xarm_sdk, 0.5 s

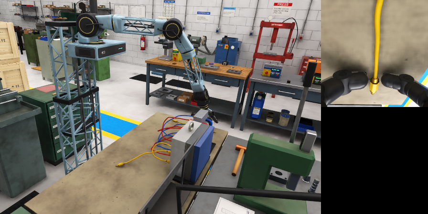R 843 209 5, 34 3 -94, 9 99 6, 19, tips 0 -22 157, 30 125 156, 0 20 160, -30 122 159. Base. Camera 926 -1160 746, -29 87 -40, 94 34 5
arm.set_servo_cartesian([843.0, 209.2, 5.0, 176.5, 19.5, 173.9])
arm.set_gripper_position(105)
arm.move_thumb(0.0, -21.8, 156.5)
arm.move_index(30.3, 125.0, 156.5)
arm.move_middle(0.0, 20.3, 160.1)
arm.move_ring(-30.3, 122.4, 159.1)
base.move(0.0, 0.0, 0.0)

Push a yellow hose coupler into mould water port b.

arm.set_servo_cartesian([842.5, 211.9, 2.4, 176.1, 19.5, 173.7])
arm.set_gripper_position(32)
arm.move_thumb(0.0, -16.9, 157.7)
arm.move_index(30.3, 125.2, 156.8)
arm.move_middle(0.0, 11.2, 160.1)
arm.move_ring(-30.3, 124.4, 157.1)
